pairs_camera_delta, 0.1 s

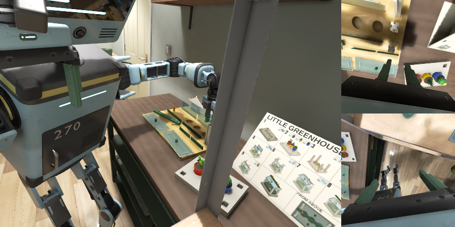R -198 -3 279, -7 89 44, -50 35 -79, 110. L 192 41 901, -6 89 44, 44 42 -79, 36. Base. Camera 600, 7 -89 -44

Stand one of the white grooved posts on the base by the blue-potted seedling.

R: position x=+0 y=+0 z=+0 | L: position x=+10 y=-8 z=+29 rotation rx=+0.4 ry=-3.6 rz=-1.6 | base forward=+0 left=+0 turn_left=+0.0
